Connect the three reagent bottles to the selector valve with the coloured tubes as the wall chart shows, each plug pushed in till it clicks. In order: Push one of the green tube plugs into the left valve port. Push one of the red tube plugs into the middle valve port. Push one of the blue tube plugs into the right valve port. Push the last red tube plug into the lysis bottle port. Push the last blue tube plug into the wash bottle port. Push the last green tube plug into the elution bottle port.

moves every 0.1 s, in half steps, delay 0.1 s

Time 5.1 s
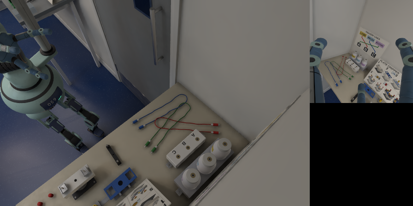C559 R405602357597506478477515404142t500418647i571541647m429541647e310577447

hold
B503501500
B511503499
B523506498
B534509497
B544512497
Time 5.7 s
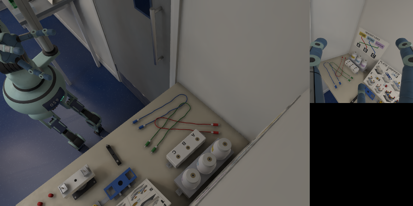C559 R410602355597506478477515404142t500418647i571541647m429541647e315578446

B552514496
B557515496
B560516496
B562517496
B562517495
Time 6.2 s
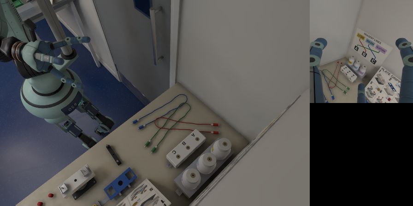C559 R440602345597506476476515404142t500418647i571541647m429541647e344577438

B558515495
B554514496
B547513497
B537510497
B527507498
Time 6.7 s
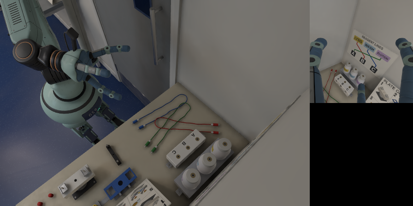C559 R472603334597507475474515405142t500418647i571541647m429541647e379577428

B517505499
hold
hold
hold
hold
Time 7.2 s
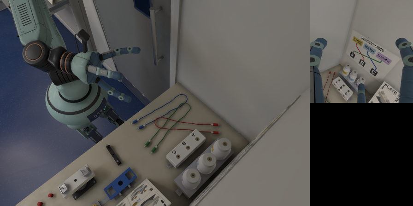C559 R474602333597506475474515405142t500418647i571541647m429541647e383577427

hold
hold
hold
hold
hold
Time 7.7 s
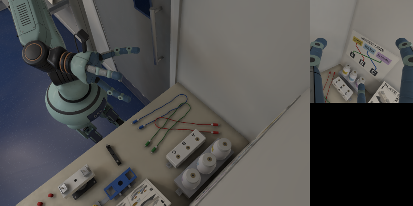C559 R475602333597506475474515405142t500418647i571541647m429541647e383577427

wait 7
R502504499499500503500t500501500i499500500m501500500
R507524495501500519500t500512500i490494500m510494500
R512546489503502537500
R513558487505502545500t500511499i491495499m509495499
R511564488502502549500t500507499i491495499m509495499
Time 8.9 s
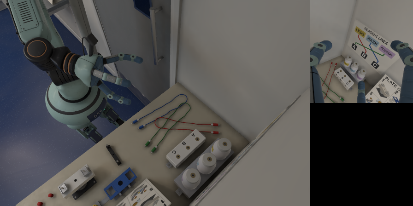C559 R477612331592528474470511405124t500430647i561535647m439535647e382576423

R509568492500502546500t500506500i490495500m510495500
R509568492499500542500t500505500i490494500m510494500
R509568492500500539500t500506500i489494500m511494500
R509570492502500538500t500507500i490494500m510494500
R508570494502500535500t500508500i490494500m510494500
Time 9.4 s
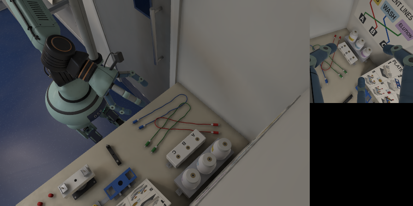C559 R479631328574562474468499405095t500440646i546527647m454527647e381573411

R508570494502500535500t500508500i490494496m510494496
R508572494501500533500t500508500i490494493m510494493
R507572493501498533500t500509500i489494488m511494488
R505572494503498532500t500510499i489494489m511494489
R505572494503500532500t500512494i490494493m510494493
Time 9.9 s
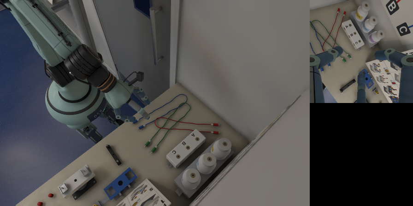C559 R480649327554580476470492405064t500452646i531518637m469518637e387571400

R508572494502498530500t500512490i497498497m503498497
R508572494502498530500t500512488i496497499m504497499
R507572495503498532500t500511492
R508572494503498532500t500508496
R508572494502498530500t500500502i497499499m503499499
